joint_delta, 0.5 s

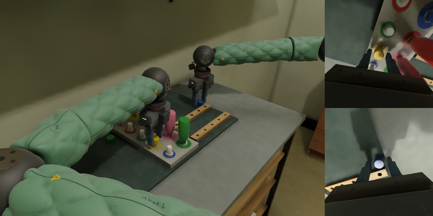R joints 91 56 -96 99 -91 84 -128, 803 -362 27, 0 0 -100, -15 -99 0, 46. L joints 94 29 -96 105 -88 85 -96, 733 -1 60, 0 0 -100, 15 -99 0, 41. Torso joints 589. Base. Camera 236 523 610, 57 -64 -51, -74 -67 1

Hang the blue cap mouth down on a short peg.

R505501503502504507501478 L505501504502506505500500
